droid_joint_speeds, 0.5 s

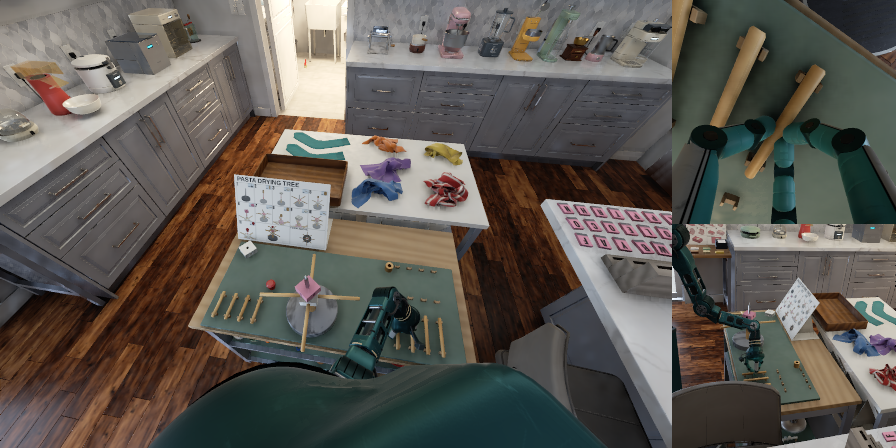R joints 63 13 64 -41 -68 -97, 193 -374 36, 0 0 -100, 70 72 0, 6, tips 0 -18 153, 7 4 149, -7 4 149. Torso joints 775. Base. Head -35 50. Camera 93 -44 935, 52 -37 -77, -57 -82 0

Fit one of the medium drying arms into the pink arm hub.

[-0.01, -0.07, 0.32, 0.06, -0.17, -0.19, 1.00, 0.000, -0.015, 0.008, 0.017, 0.009, 0.011, -0.016, 0.009, 0.011, 0.000, 0.000, 0.000, 0.000, 0.00, 0.00]
